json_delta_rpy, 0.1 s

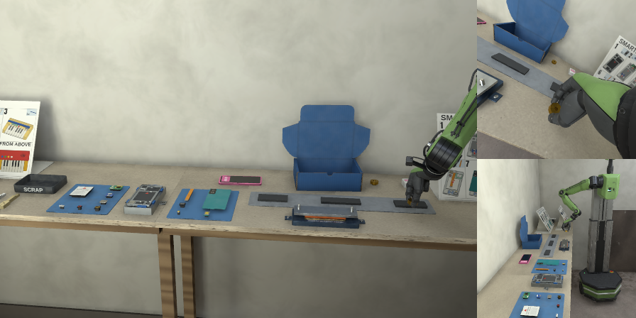R 120 -449 83, 10 -7 -99, -21 -98 4, 20, tips 16 30 124, 24 65 125, 6 66 125, -10 42 56. Base. Camera 715 815 675, -6 -94 -34, -100 6 0

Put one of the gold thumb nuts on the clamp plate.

{"arm": {"position": {"x": 6.6, "y": -0.9, "z": 1.1}, "rotation": {"roll": -0.2, "pitch": 0.1, "yaw": 0.5}, "grip": 0.06}}
